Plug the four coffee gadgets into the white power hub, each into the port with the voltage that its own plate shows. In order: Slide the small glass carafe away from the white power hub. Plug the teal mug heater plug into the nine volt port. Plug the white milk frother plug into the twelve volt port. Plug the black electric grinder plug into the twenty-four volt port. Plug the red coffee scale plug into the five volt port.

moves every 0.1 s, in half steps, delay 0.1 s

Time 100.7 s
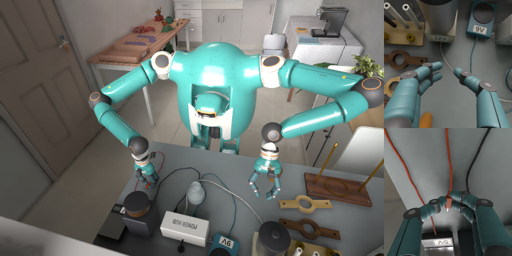C540 R448699393499600497594500466005t500490643i512512644m488512646e397624446 L562675361491591459402500522021t500520646i512482647m488482647e634590391

R586478516502490499500e530508455
R588482515502490499500e537510451
R588486515502490499500
R589490517502490499500
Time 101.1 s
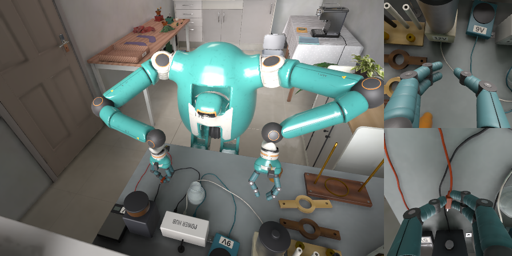C540 R466694396499600498596500473005t500490643i512512644m488512646e404626437 L562675361491591459402500522021t500520646i512482647m488482647e634590391

R588490515499492498500
R588492513499492498500
R591496510502490499500
R591498504502490499500
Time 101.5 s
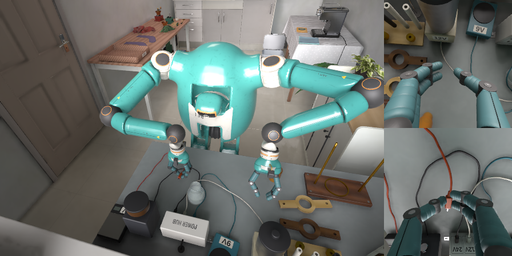C540 R485692400500600498598500480005t500490643i512512644m488512646e415631426 L562676361491591459402500522021t500520646i512482647m488482647e634590391

R590498494500490500500
R588500486500492500500
R584500474499494498500
R581502463
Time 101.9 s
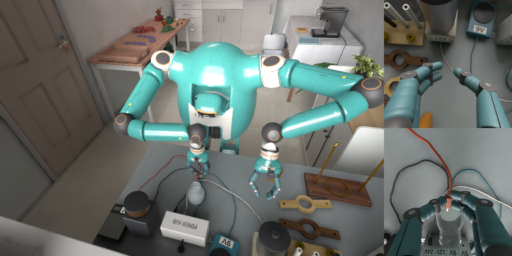C540 R505691399499600499599500487005t500490643i512512644m488512646e432634416 L562676361491591459402500522021t500520646i512482647m488482647e634590391

R573504451500498500500
R566506440
R552506430
R534506421499500498500
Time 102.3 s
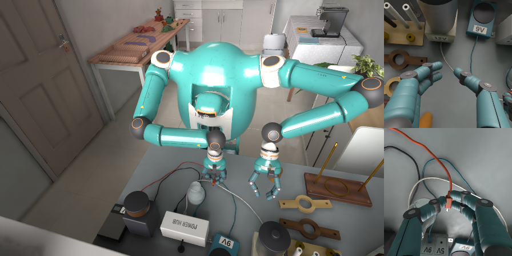C540 R522692388499600499599500489005t500490643i512512644m488512646e450633409 L562676361491591459402500522021t500520646i512482647m488482647e634590391

R512508417
R490510417
R465512425
R449512436
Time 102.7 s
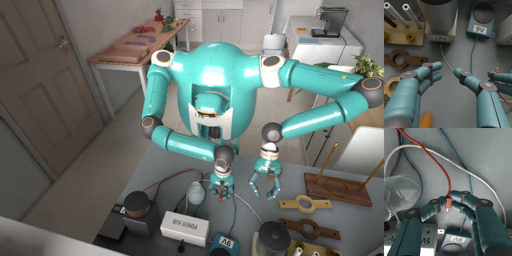C540 R525694371500600499599500489005t500490643i512512644m488512646e459630407 L562676361491591459402500522021t500520646i512482647m488482647e634590391

R446510452
R452508465
R463508474
R471506482
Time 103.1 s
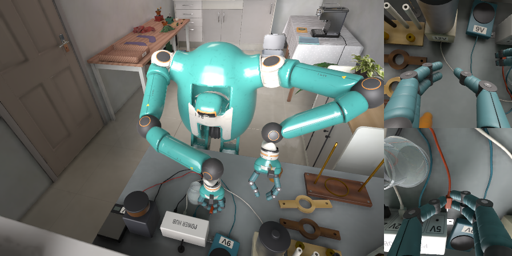C540 R515696359501600499599499489005t500490643i512512644m488512646e456629407 L562676361491591459402500522021t500520646i512482647m488482647e634590391

R482504489
R489502493
R494500495
hold
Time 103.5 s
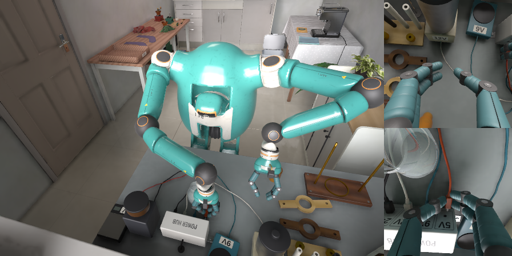C540 R510697356501600499599499489005t500490643i512512644m488512646e455629407 L562676361491591459402500522021t500520646i512482647m488482647e634590391

hold
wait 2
R497500497
R493500492500498500500
R495498489
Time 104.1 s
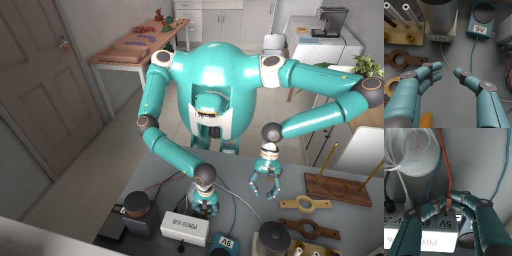C540 R510697356500600498599499489005t500490643i512512644m488512646e455629407 L562676361491591459402500522021t500520646i512482647m488482647e634590391

R497498489
R497500489
R497500489
R496500487
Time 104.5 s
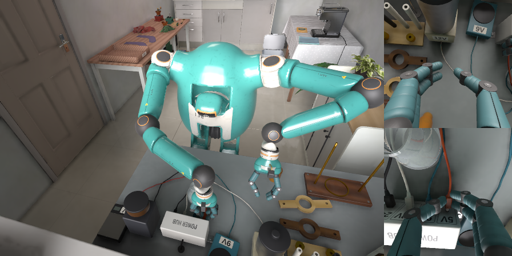C540 R508697353501600498599499490005t500490643i512512644m488512646e456628406 L562676361491591459402500522021t500520646i512482647m488482647e634590391

R495500483t500519490i500486494m500481491
R494500479m500481492
R491498478t500522488i500484493m500479490
R492498481t500524486i500481492m500477489
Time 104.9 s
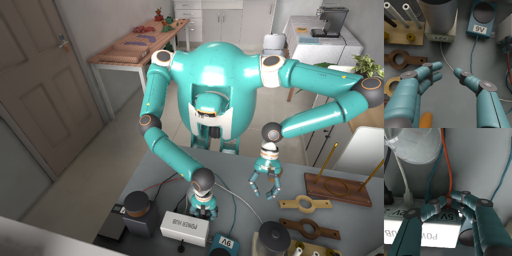C540 R508697351501600499599499490005t500490643i512512645m488512646e458628406 L562676362491591459402500522021t500520646i512482647m488482647e634590391

hold
hold
R498498492
R498498501
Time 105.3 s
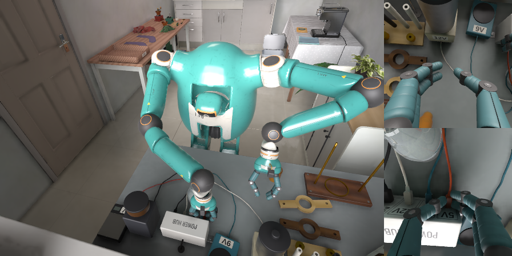C540 R508697350501600500600499490005t500490643i512512645m488512646e458628406 L562675362491591459402500522021t500520646i512482647m488482647e634590391

R499500502
R501500504
hold
Rt500522489i500484493m500479490
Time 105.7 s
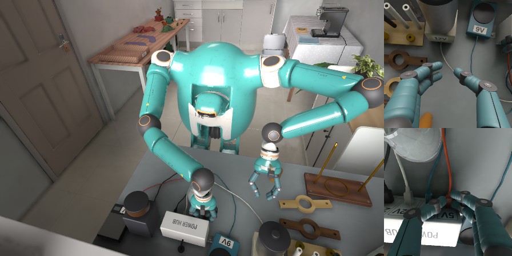C540 R508697351501600498599499490005t500490643i512512645m488512646e457628406 L562676361491591459402500522021t500520646i512482647m488482647e634590391

Rt500524486i500482491m500477488
hold
Rt500524486
R500498500t500516491i500488494m500484492
R499498498t500501499i500500499m500498498
Rt500489502i500508501m500508500
R499498498t500488502i500509502m500509500
R500490500t500487502i500509502m500509500
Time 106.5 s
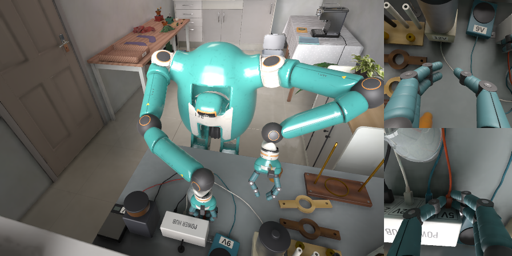C540 R508697351501600499599499490007t500489643i512513645m488513646e457628406 L562676362491591459402500522021t500520646i512482647m488482647e634591391

R499476504498500501500t500494501i500505501m500505500e484484496
R497454511491500498500t500499500i500501500m500501500
R495438518482500495500t500501500
R488428529475502493500
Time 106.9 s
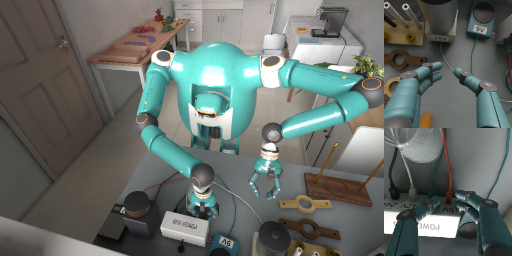C540 R508693351500600497599499490028t500477645i512522647m488522646e453625405 L562676361491591459402500522021t500520646i512482647m488482647e634591391

R482426537472502492500
R477428542470500490500
R475434543472500492500
R475448541477500492500
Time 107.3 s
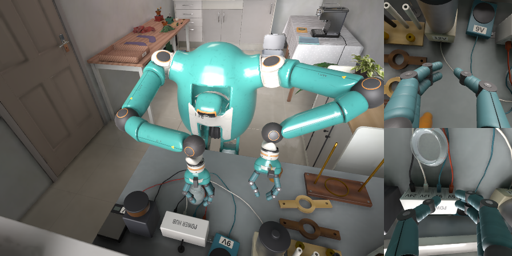C540 R504675358507596474599490490026t500478645i512521647m488521646e435622410 L562676361491591459402500522021t500520646i512482647m488482647e634590391

R479462536482500495500
R484476524489500497500
R491486513493500498500
R495494506
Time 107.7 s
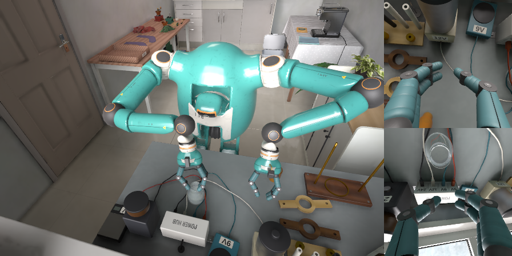C540 R499666366510591461598485491026t500478645i512521647m488521646e423620416 L562676362491591459402500522021t500520646i512482647m488482647e634591391

hold
hold
hold
hold
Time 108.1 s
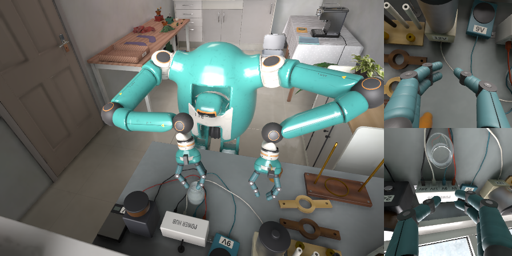C540 R498666366511591459598484491026t500478645i512521647m488521646e422620416 L562676361491591459402500522021t500520646i512482647m488482647e634591391

hold
hold
hold
hold
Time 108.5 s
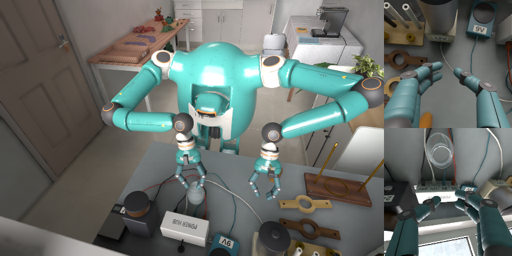C540 R498666366511591460598484492026t500478645i512521647m488521646e422620416 L562676361491591459402500522021t500520646i512482647m488482647e634590391

hold
hold
hold
hold
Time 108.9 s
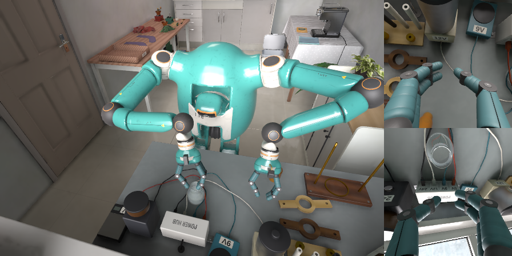C540 R498666366511591460598484492026t500478645i512521647m488521646e422620416 L562676361491591459402500522021t500520646i512482647m488482647e634590391

done
